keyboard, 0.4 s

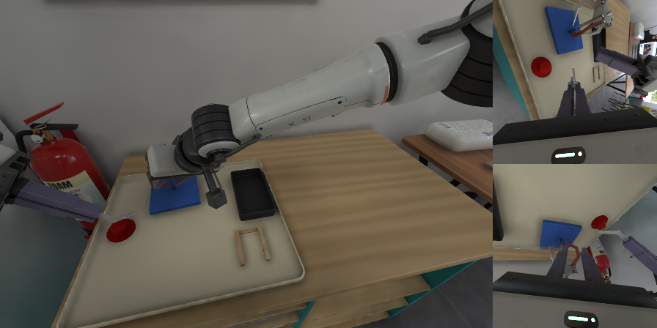R -186 330 343, -56 74 38, -79 -32 -53, 34. L -308 328 251, 69 71 14, 69 -71 14, 5. Base. Camera 472, 0 63 78, 100 0 0

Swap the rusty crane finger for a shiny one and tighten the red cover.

R> a33 f6 w19 i13 q10 l9 L> a10 w2 x5
